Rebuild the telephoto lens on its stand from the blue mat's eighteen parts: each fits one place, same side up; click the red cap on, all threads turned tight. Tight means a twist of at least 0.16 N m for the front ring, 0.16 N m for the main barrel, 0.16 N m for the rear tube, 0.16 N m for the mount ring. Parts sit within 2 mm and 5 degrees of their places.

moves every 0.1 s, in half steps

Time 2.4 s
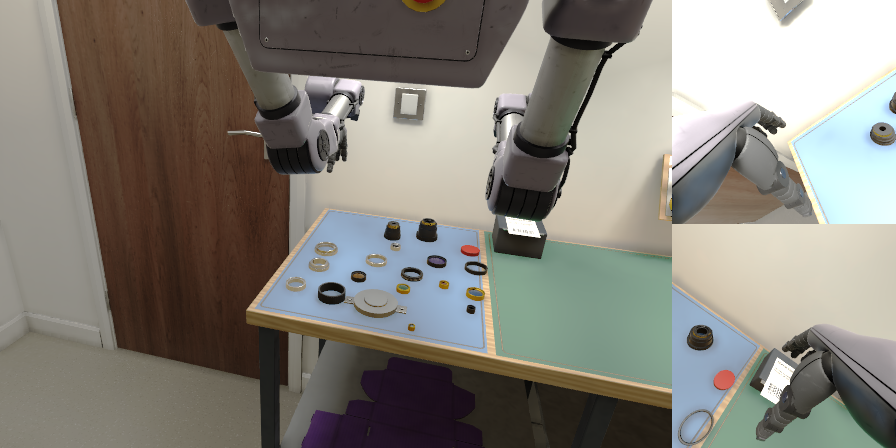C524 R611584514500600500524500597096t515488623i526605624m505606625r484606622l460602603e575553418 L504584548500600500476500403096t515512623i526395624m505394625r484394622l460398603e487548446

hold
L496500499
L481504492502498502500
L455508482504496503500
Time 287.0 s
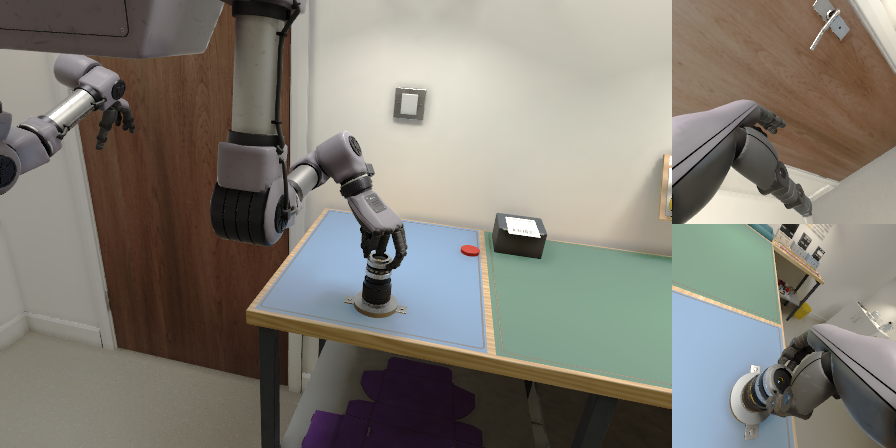C524 R528605456500600500577500436046t515515625i523576625m505576625r488542556l472540550e474559398 L363571541475594523478518404096t515512623i526395624m505394625r484394622l460398603e357558432

R500500500500454500500t500499500i500501500m500501500
R499500502500414500500i500501500m500501500
R498502499498392499500t500497500i500504500m500504500
R498500499500386500500t500496500i501505500m500505500r500499503l500499503
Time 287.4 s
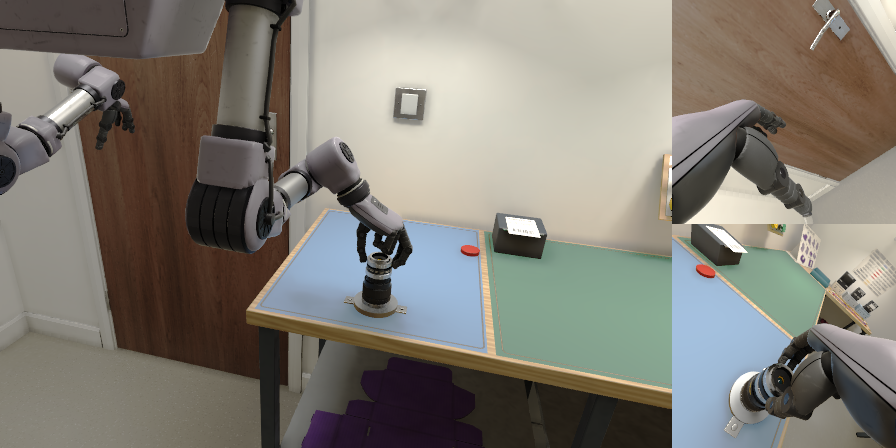C524 R528606456500600499600500495051t515513625i523578625m505579625r488542556l472540551e471555385 L362571541475594523478518404096t515512623i526395624m505394625r484394622l460398603e356558433

R500498500502388501500t500498500r500499505l500499504
R500498500502386501500r500499505l500499504
R497498501502386501500i500501500m500501500r500499506l500499505
R497498501502388501500r500499505
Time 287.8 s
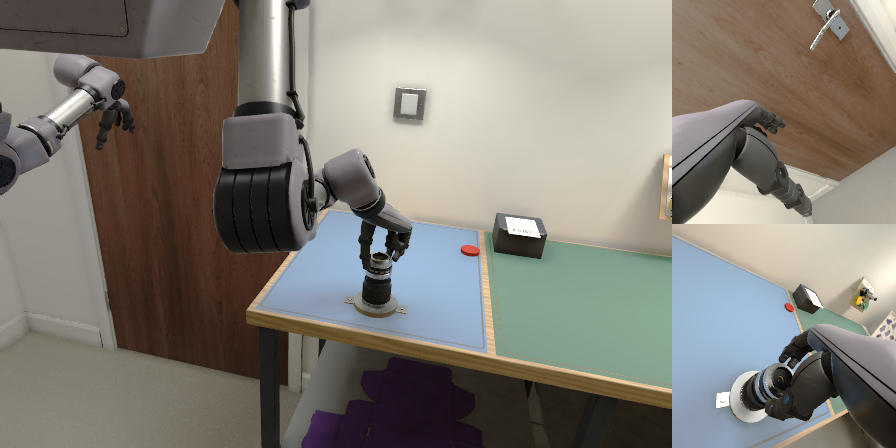C524 R528606456501600498570501572055t515511625i524581625m505582625r489541563l473539556e485544364 L363571541475594523478518404096t515512623i526395624m505394625r484394622l460398603e356558433

R497498501504388501500r500499504l500499504
R498498499503388503500
R500498500501394503500
R500498500501400503500
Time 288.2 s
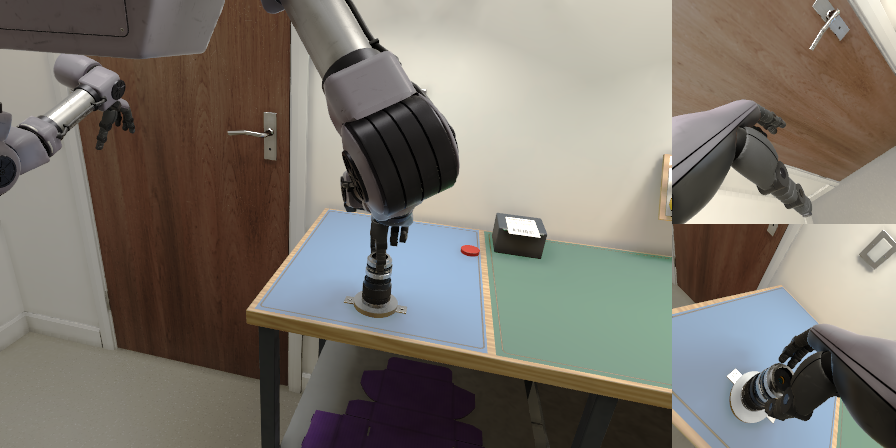C524 R528606456501600500494500600055t515511625i524582625m505582625r489540566l473538559e518527358 L363571541475594523478518404096t515512623i526395624m505394625r484394622l460398603e356558433

R500500500499406502500
R500500500499406502500
R500498500499404502500
R500496500499400502500
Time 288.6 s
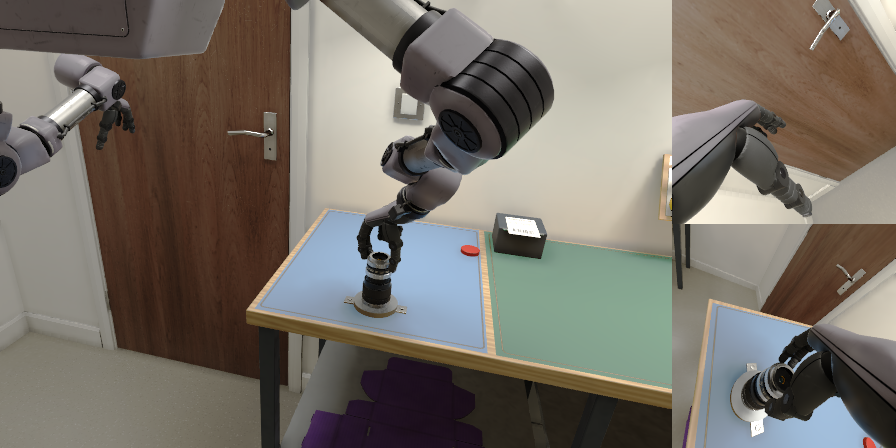C524 R528606455502600500430502571055t515511625i524582625m505582625r489540566l473538559e541515370 L363571541475594523478518404096t515512623i526395624m505394625r484394622l460398603e357558433

R500496500499398504500
R498498499499394504500
R497498501497390501500
R499498502497386501500
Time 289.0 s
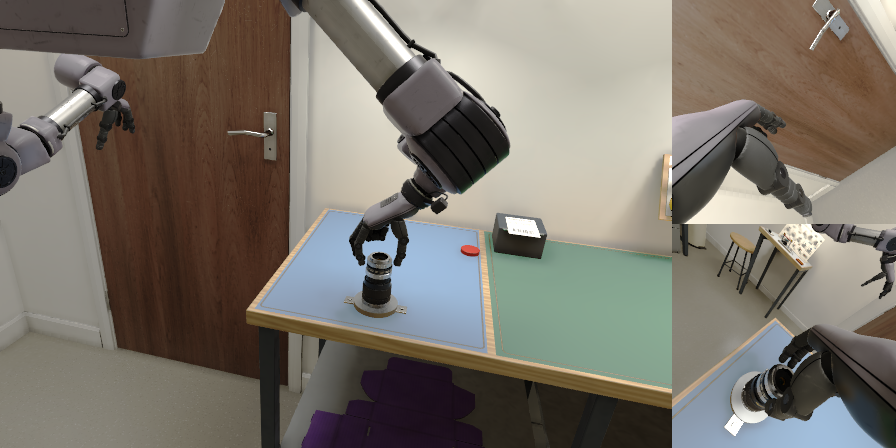C524 R528606455501600501400501498055t515511625i524582625m505582625r489540566l473538559e538529382 L363571541475594523478518404096t515512623i526395624m505394625r484394622l460398603e357558432

R501498503497396501500
R500498500496440500500
R498498499496482500500
hold
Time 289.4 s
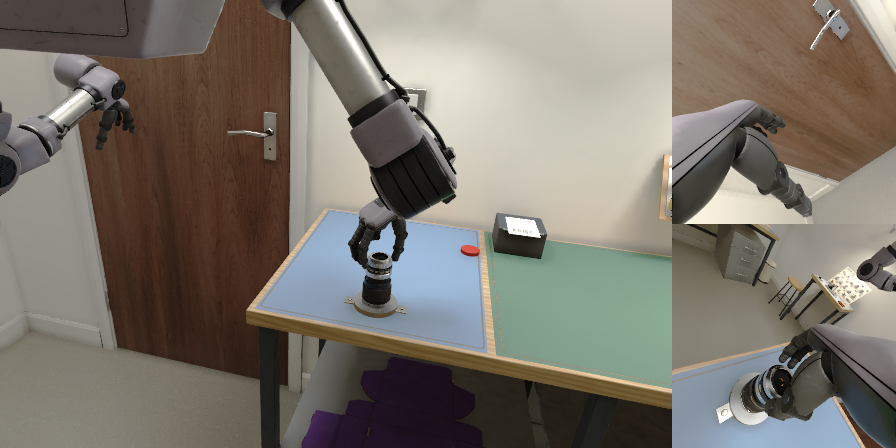C524 R528605455500600500408500461055t515511625i524582625m505582625r489540566l473538559e528542393 L363571541475594523478518404096t515512623i526395624m505394625r484394622l460398603e357558432

hold
Rt500502500i500498500m500498500
Rt500505500i500495500m500495500
R502500501
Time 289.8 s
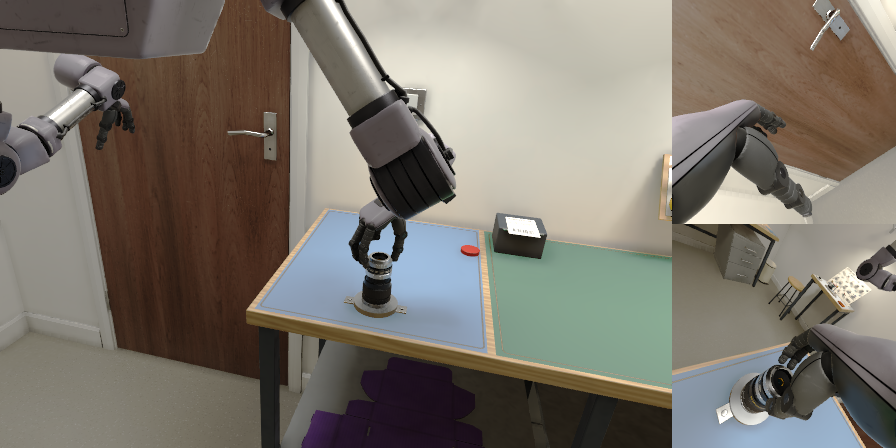C524 R528605455500600500408500461050t515513625i523578625m505579625r489540566l473538559e528542393 L363571541475594523478518404096t515512623i526395624m505394625r484394622l460398603e357558432

R500500500500502500500t500500499i500495500m500495500
Rt500499500i500495500m500495500
R500500500500502500500i500495500m500495500
Ri500495500m500495500
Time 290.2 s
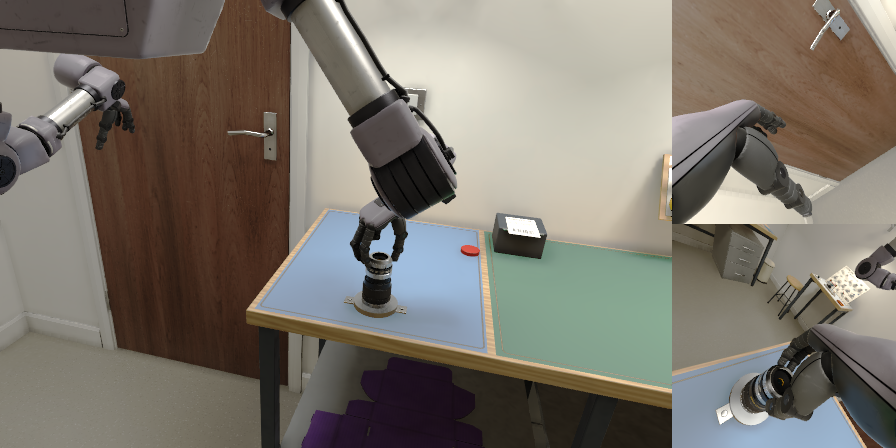C524 R527605455500600500407500463047t515512625i523574626m505574626r489540566l473538559e528542393 L362571541475594523478518404096t515512623i526395624m505394625r484394622l460398603e357558432

R502500501500502500500t501505500i500499500m500499500
Rt501509499i500497499m500497499r500500498l500500498
R502500501501510498500t501513498i500495499m500495498r500500497
R500502500501546498500i500494499l500500497
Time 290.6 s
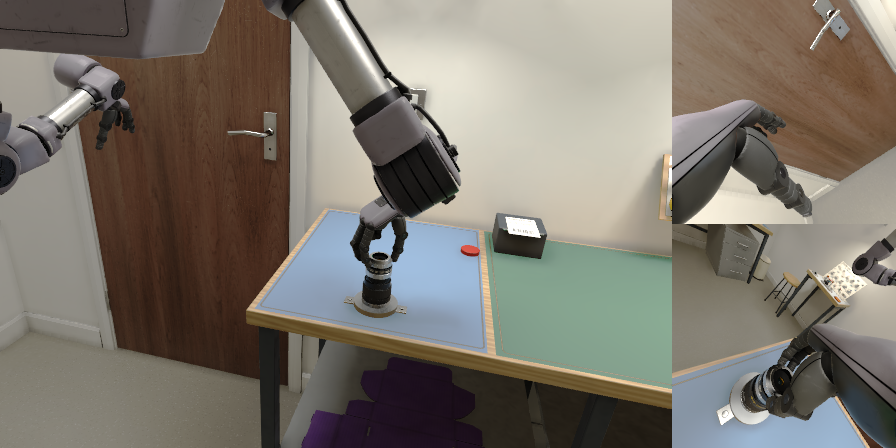C524 R527605456501600500404501470044t515515624i523574625m505574625r489540563l473538558e529541392 L362571541475594523478518404096t515512623i526395624m505394625r484394622l460398603e357558432

R500502500500582500500t500512499i499492499m500492498r500500497
R500500500502604501500r500500497l500500498
R499500502502610501500t501512499l500500498
R502500501502608501500r500501497l500500498
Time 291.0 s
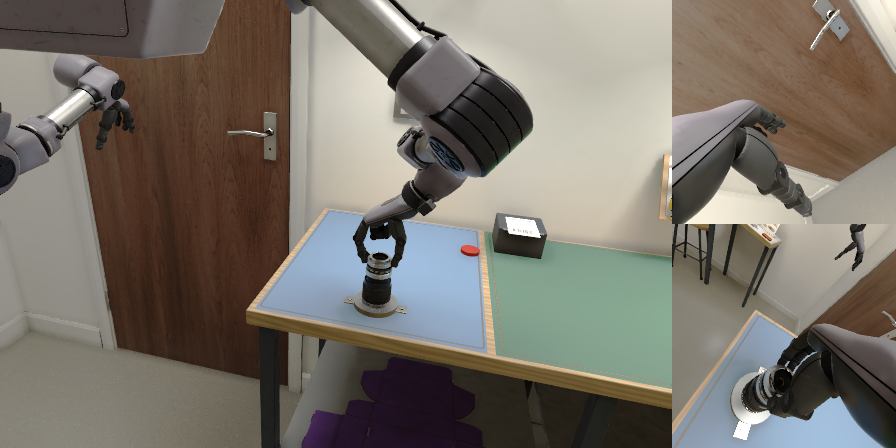C524 R527605456501600499411501545044t514515624i523573626m505574625r489540560l473538555e541522378 L363571541475594523478518404096t515512623i526395624m505394625r484394622l460398603e356558433

R502502501503602499500
R502502501503602499500r500501497l500501498
R500500500503594499500
R501500498503596499500
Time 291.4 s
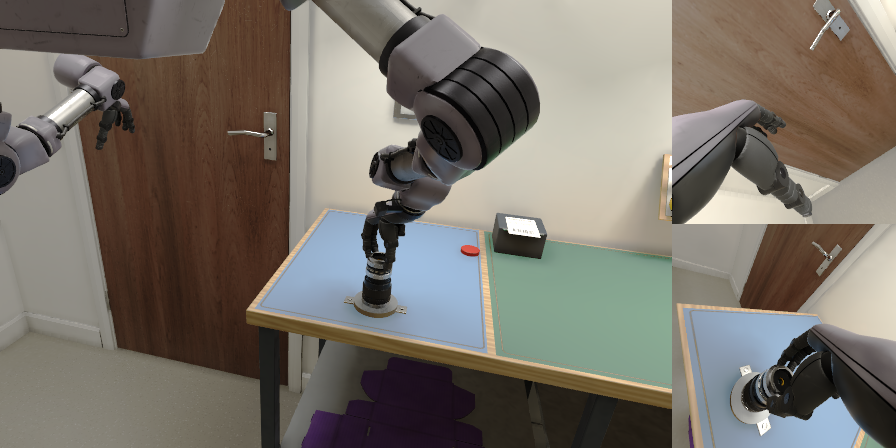C524 R527605456500600499465501594044t514515625i523574626m505574625r488541557l473539553e537516365 L362571541475594523478518404096t515512623i526395624m505394625r484394622l460398603e356558433

R501502498503596499500r500501499l500501498
R501502498501598498500
R503502499501604498500
R503502499501610498500
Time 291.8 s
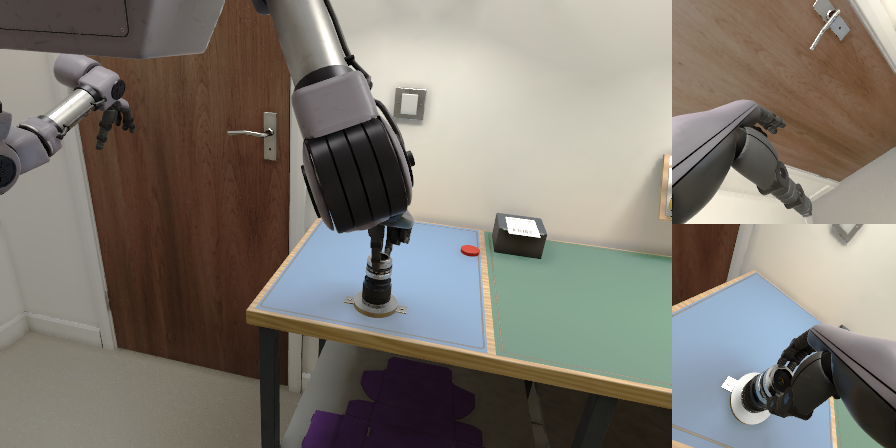C524 R528605456499600500541500591044t514515625i523574626m505574625r488542556l472540551e508532357 L363571541475594524478518404096t515512623i526395624m505394625r484394622l460398603e357558432

R501502498499614497500
R501502498499612497500
R501502498499612497500
R501502496499616497500
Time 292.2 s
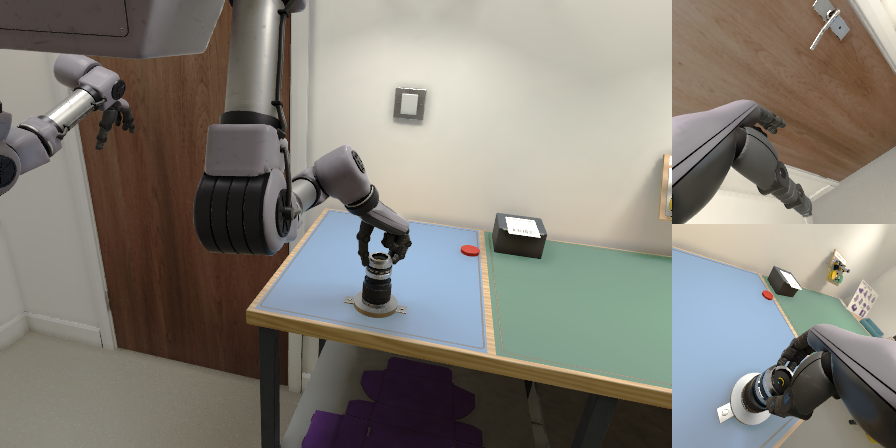C524 R528605456499600501596500529044t514515625i523573626m505574625r488542556l472540551e478548370 L362571541475594524478518404096t515512623i526395624m505394625r484394622l460398603e357558432

R499500497498612499500
R499500497498612499500
R499502497496612500500
R497500497496602500500
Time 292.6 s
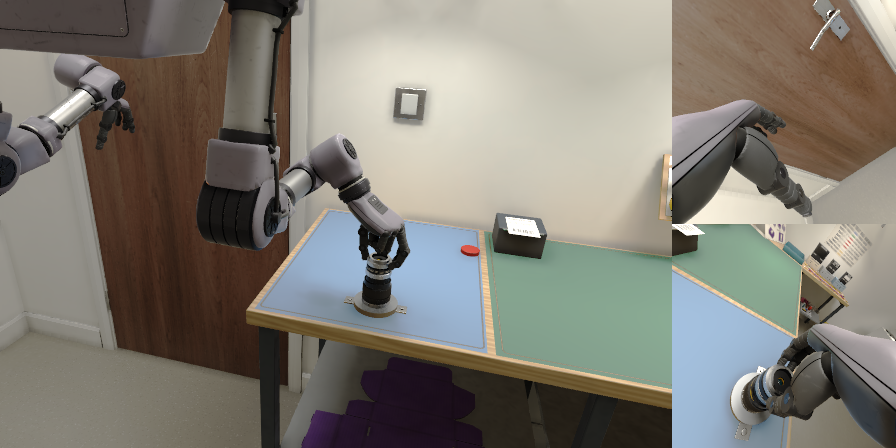C524 R528605456500600501586501449044t514515625i523573626m505574625r488542556l472540551e472557391 L363571541475594524478518404096t515512623i526395624m505394625r484394622l460398603e357558432

R498500499498562499500
R498500499498522499500
R496500499497504501500
hold
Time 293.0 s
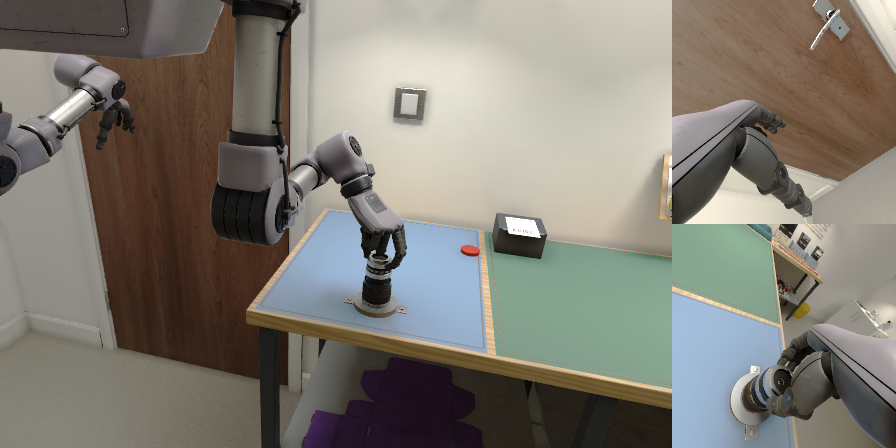C524 R528605456501600500575500434044t514515625i523573626m505574625r488542556l472540551e474559398 L363571541475594523478518404096t515512623i526395624m505394625r484394622l460398603e357558432

R498500499t501508499i500495499m500495499r500501500
Rt500502500i500498500m500498500r500501500
R498500499500498500500t500499500i500501500m500501500r500499500
Rr500499500
R498500499500488500500t500499500i500501500m500501500
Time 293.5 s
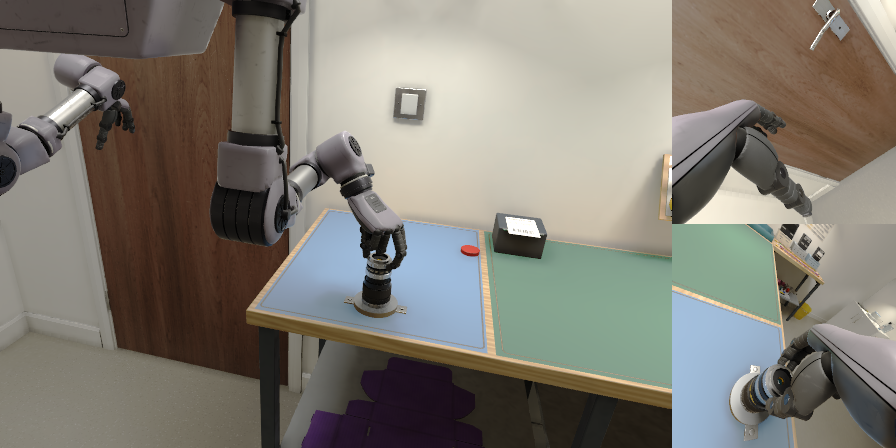C524 R528605456501600500577500436047t514513625i523575626m505575626r488542556l472540551e474559398 L363571541475594523478518404096t515512623i526395624m505394625r484394622l460398603e357558432

R498502499500450500500t500499500i500501500m500501500
R499502502500410500500t500497500i500503500m500503500
R498500499500390500500t500496500i501508500m500507500r500499503l500499503
R500498500500390500500t500498500i501506500r500499505l500499504
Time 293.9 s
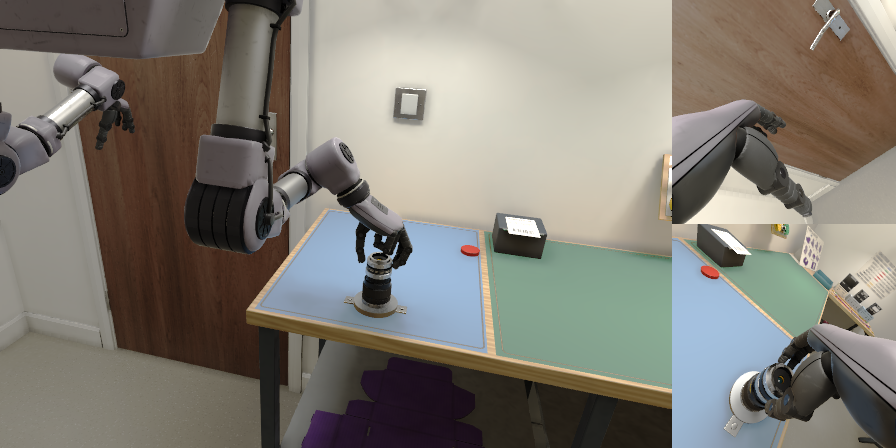C524 R528606456500600499600500497055t514510625i524581626m505580626r488541558l473539553e471554384 L362571541475594523478518404096t515512623i526395624m505394625r484394622l460398603e356558433

R500498500500388500500t500501500r500499505l500499505
R499500502502388501500m500500499r500499506l500499505
R499500502502388501500i500499500r500499505l500499504
R498498499502386501500
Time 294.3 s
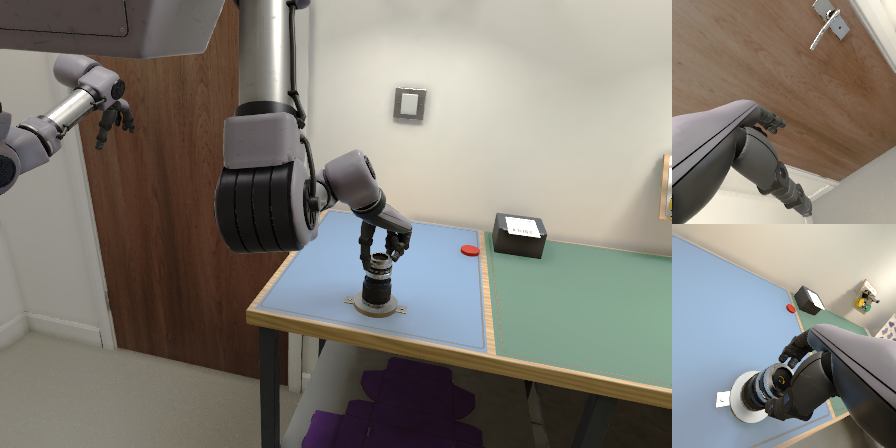C524 R528606456501600498567501574055t514512625i524582626m505582625r489540565l473538558e485544364 L362571541475594523478518404096t515512623i526395624m505394625r484394622l460398603e356558433

R498498499504388501500
R498498499501392503500l500500501
R500498500501396503500
R500498500501398503500
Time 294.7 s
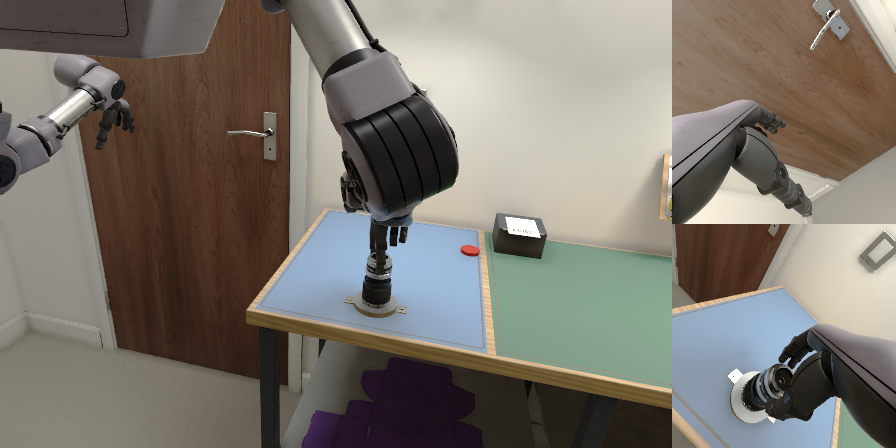C524 R527606456501600500493500600055t514512625i524582626m505581625r489540566l473538560e518527358 L363571541475594523478518404096t515512623i526395624m505394625r484394622l460398603e356558433

R500498500499404502500
R502498501499406502500
R502500501499404502500
R500498500499400502500
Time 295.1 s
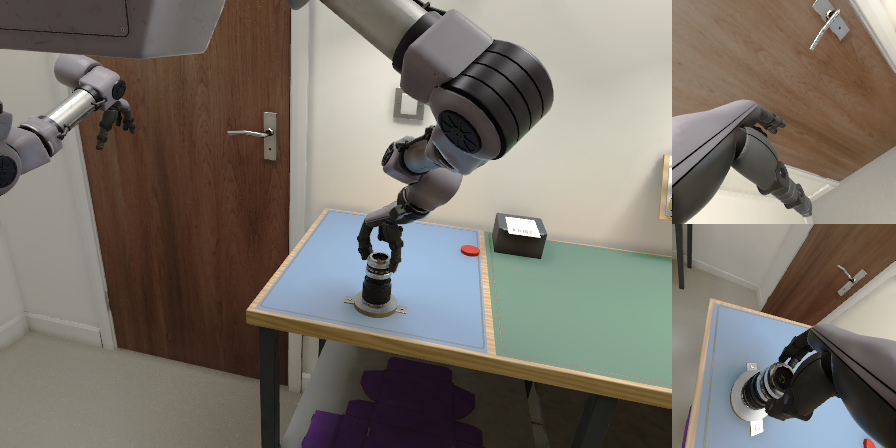C524 R528606456502600500429502570055t514512625i524582626m505581625r489540566l473538560e541515370 L363571541475594523478518404096t515512623i526395624m505394625r484394622l460398603e357558433

R498496499499396504500
R500496500497392503500
R500498500497390501500
R499498502497386501500
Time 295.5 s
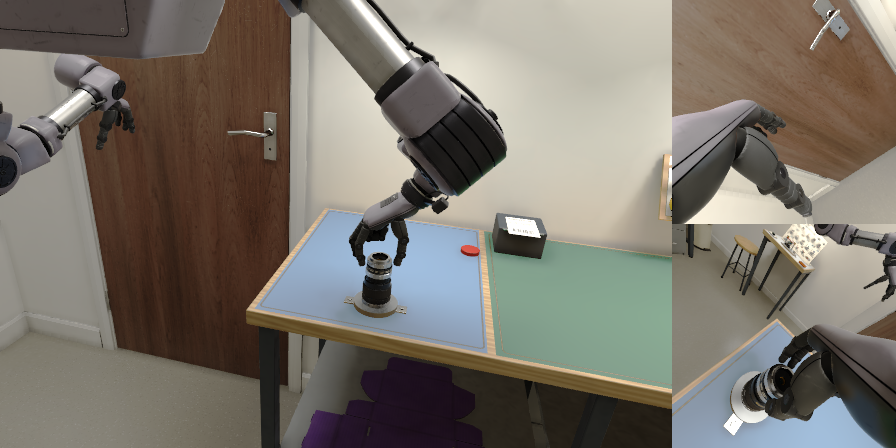C524 R528606455501600501400501496055t514512625i524582626m505581625r489540566l473538560e537530383 L363571541475594524478518404096t515512623i526395624m505394625r484394622l460398603e357558432

R499498502497402501500
R499498502496444500500
hold
hold
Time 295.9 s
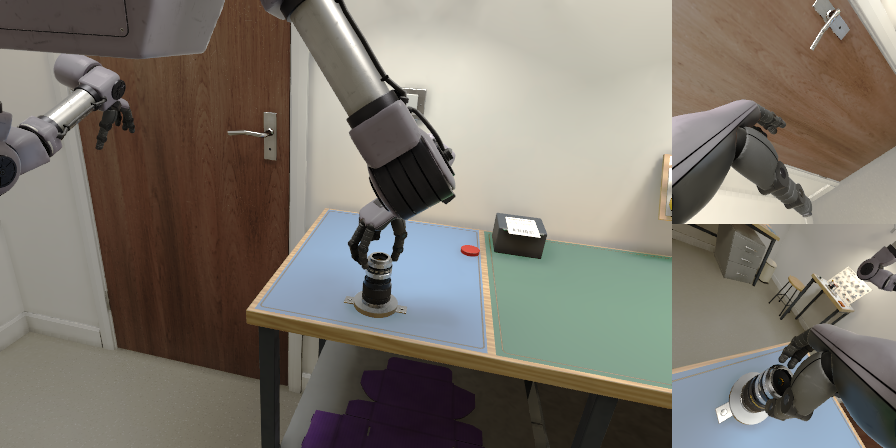C524 R527605455500600500408500461055t514512625i524582626m505581625r489540566l473538560e528542393 L363571541475594523478518404096t515512623i526395624m505394625r484394622l460398603e357558432

hold
Rt501502500i500498500m500498501
Rt501505500i500495500m500496501
Rm500495500
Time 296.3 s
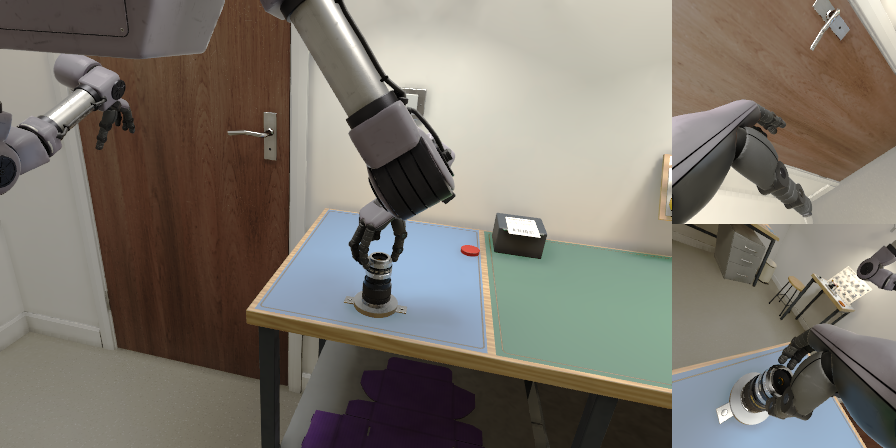C524 R528605455500600500408500461050t515514625i523578626m505579626r489540566l473538560e527542393 L363571541475594523478518404096t515512623i526395624m505394625r484394622l460398603e357558432

R500500500500502500500t500499500i499494500m500494500
Rt500499500i499494500m500494500
R501500498500502500500i499494500m500495500
Rt500501500i500498500m500499500
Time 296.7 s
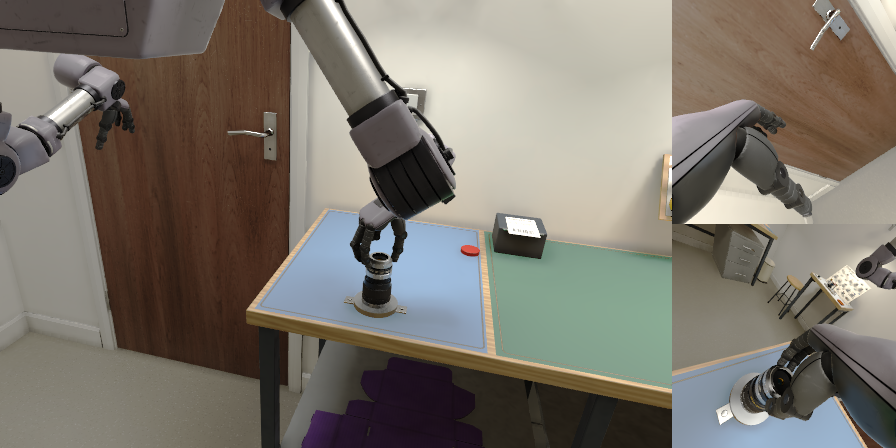C524 R527605455500600500407500463046t515512625i523573626m505574626r489540566l473538560e528542393 L362571541475594523478518404096t515512623i526395624m505394625r484394622l460398603e357558432

R502500501500502500500t500506499i500497499m500498499l500500499
Rt501511499i500495499m500496499r500500497l500500497
R502500501500510500500t501512498i499493498m500494498
R500500500500546500500t501511499r500500497l500500497
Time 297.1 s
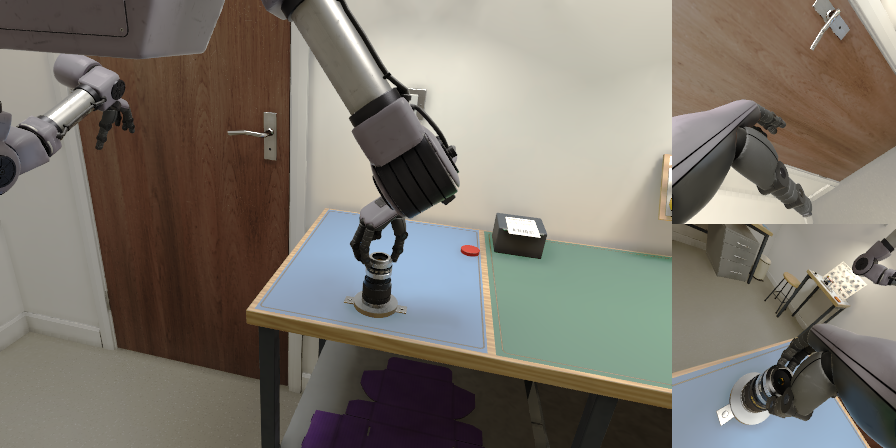C524 R527606456500600500404500470044t515515624i523573625m505574625r489540563l473538557e529541392 L362571541475594523478518404096t515512623i526395624m505394625r484394622l460398603e357558432

R500500500500582500500t501512499i499492499m500492498r500500497l500500498
R500500500502604501500l500500498
R502500501503610499500r500500497l500500498
R502500501503608499500r500501497l500501498
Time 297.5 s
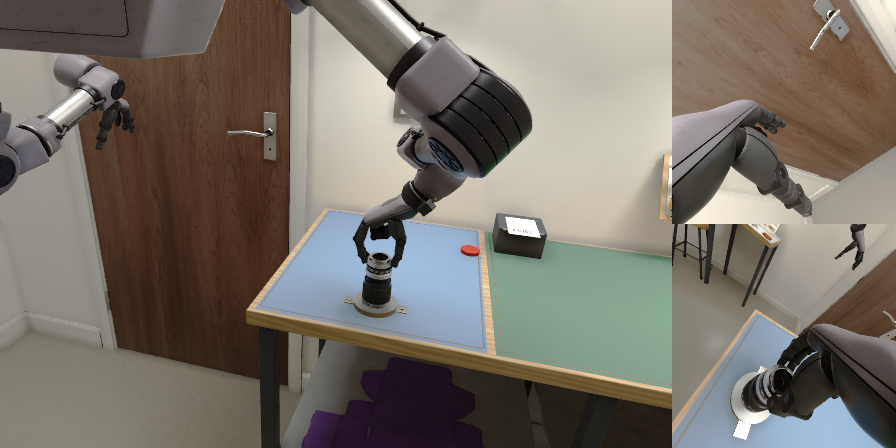C524 R527606456501600499411502545043t514515624i523573626m505574626r489540560l473538554e541522378 L362571541475594523478518404096t515512623i526395624m505394625r484394622l460398603e356558433

R502502501503602499500
R503500499502600501500r500501498l500501498
R501500498504594501500
R501500498503594499500
